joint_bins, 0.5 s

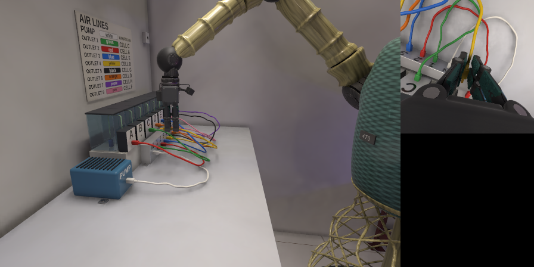R joints 140 12 18 94 -26 -52 21, 795 -173 165, 0 0 -100, -4 100 0, 13. Torso joints 528. Base. Camera 689 629 379, 0 -96 -29, -100 0 1

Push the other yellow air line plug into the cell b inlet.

103 124 119 92 139 123 143 0 128 128 128 128
